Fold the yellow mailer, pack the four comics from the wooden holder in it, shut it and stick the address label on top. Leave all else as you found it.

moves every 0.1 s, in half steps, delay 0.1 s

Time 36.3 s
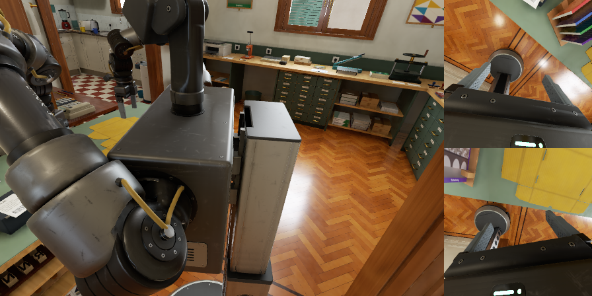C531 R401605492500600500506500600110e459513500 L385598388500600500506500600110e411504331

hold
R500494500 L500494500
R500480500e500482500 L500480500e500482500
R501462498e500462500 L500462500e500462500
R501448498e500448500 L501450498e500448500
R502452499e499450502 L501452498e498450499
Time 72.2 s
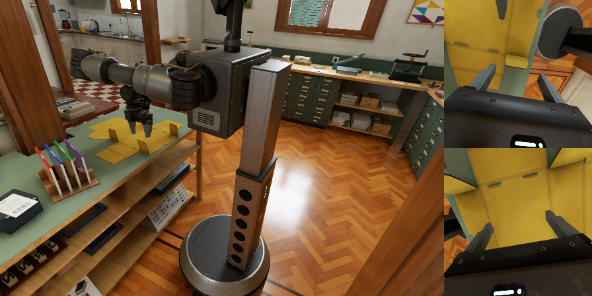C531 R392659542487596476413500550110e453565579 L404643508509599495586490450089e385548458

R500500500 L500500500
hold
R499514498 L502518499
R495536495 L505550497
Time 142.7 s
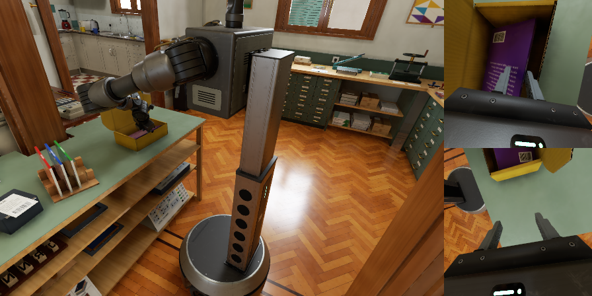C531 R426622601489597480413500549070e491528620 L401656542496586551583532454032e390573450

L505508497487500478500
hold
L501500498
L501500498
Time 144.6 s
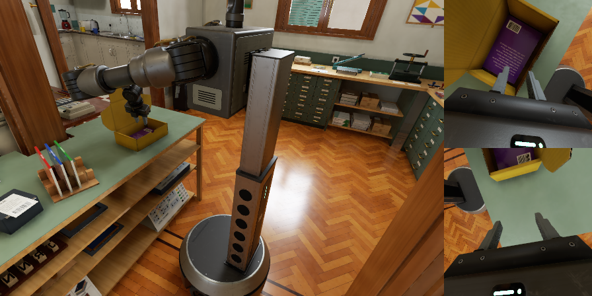C531 R426622602489597480413500549070e491528620 L396634526494591540598512486037e383560440

L436464395492462492500e480460414
L438466396492462492504e486464415
L436466395493462494500e492468415
L438468396493464494500e496466416
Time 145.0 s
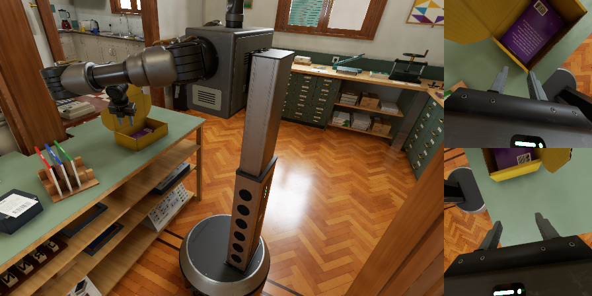C531 R427622601489597480413500549070e491528620 L385628507490594534599507510041e380553424

L436468395493464494500e500466417
L438468396492464492503e503464422
L438468396492464492500
L438472394492462492500e510462428
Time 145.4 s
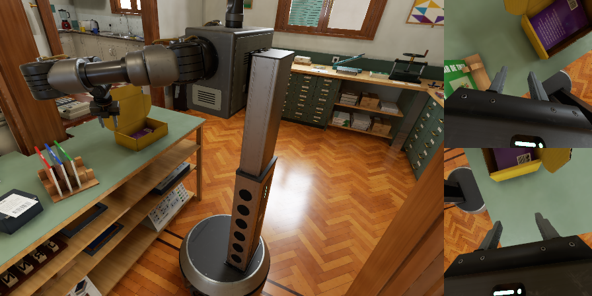C531 R426622601489597480413500549070e491528620 L373622487487595527594503533044e381547409

L439480392494462492500e513458425
L441488390494464492500e515464431
L444496389493464494500
L444498389491464493500
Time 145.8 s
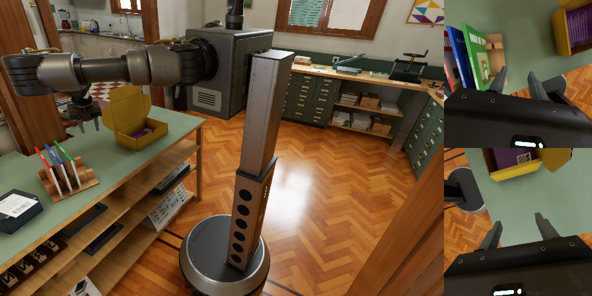C531 R426622601489597480413500549070e491529620 L361619466486597520584501554044e384540395

L442502386491462493500
L447500392492466492500
L462500421495476495500
L479500457497486497500
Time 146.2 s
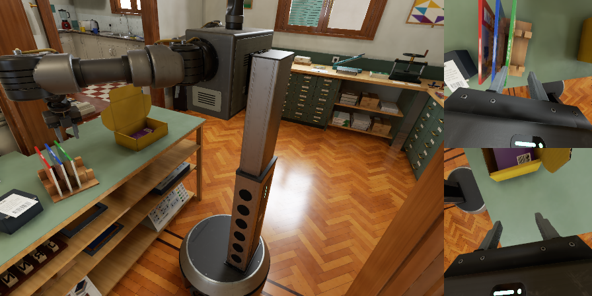C531 R426622601489597480413500549070e491529620 L352619447488598513570500571044e387540386

L494500486
hold
hold
L500500500
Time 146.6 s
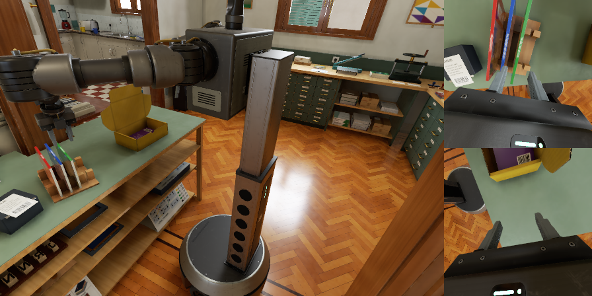C531 R426622602489597480413500549070e491529620 L351619445488599512569500573044e388540385

hold
L493510504505500505494
L482526514515500514500
L474540520521500522488
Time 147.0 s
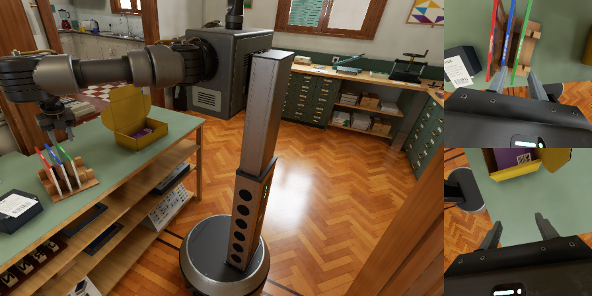C531 R426622601489597480413500549070e491529620 L349621446484598515569500573041e388541384

L469546521524500525500
L472548519521500522500
L475550516516500517500
L479550515509500511500
